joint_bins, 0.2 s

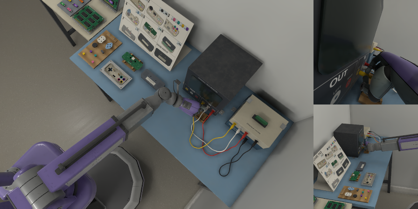R joints 7 74 132 107 56 -59, 744 -238 34, 47 -37 -80, 2 -91 42, 0, tips 16 38 104, 19 56 103, 7 33 70, -8 29 64, -17 31 57. Torso joints 607. Base. Camera 370 -277 1056, 22 21 -95, 64 -77 -2

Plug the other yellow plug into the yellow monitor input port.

128 128 133 128 128 128 0 128 128 128 128 128 128 128 128 128 128 128 128 128 128 128 128 128 128 128
